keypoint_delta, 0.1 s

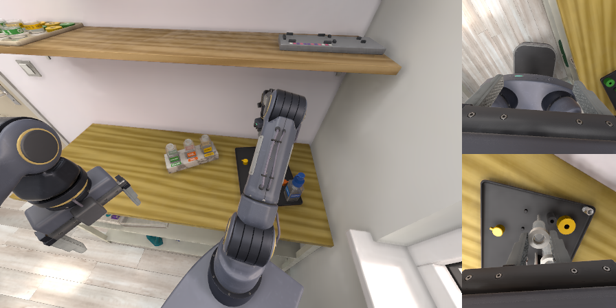R 172 596 665, 0 100 0, 92 0 38, 32. L -258 361 137, 0 100 0, 59 0 81, 110. Base. Head -54 47. Camera 730, 0 74 68, 100 0 0

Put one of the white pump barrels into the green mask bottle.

R499488499504501502496501498 L500500500500500500500500500 B500500500 E501500
